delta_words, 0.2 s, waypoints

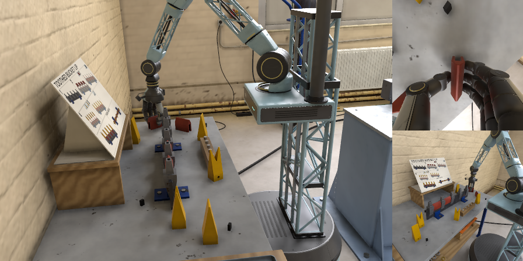R -236 614 1689, 0 100 0, -62 0 78, 21, tips 0 -24 176, 30 20 178, 0 20 178, -30 20 178. Camera 660, -2 37 93, 100 4 0

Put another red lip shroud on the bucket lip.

R right 1 up 31 near 12 ccw 4 close 15t500526488i500484494m500486494r500485495
